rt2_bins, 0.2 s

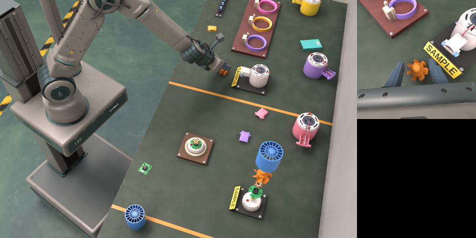R 448 488 47, 22 67 -71, 95 -31 0, 49. Base. Camera 925 -451 1140, -34 46 -82, 80 60 0

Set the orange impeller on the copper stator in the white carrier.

0 128 128 125 128 128 128 141 128 128 128
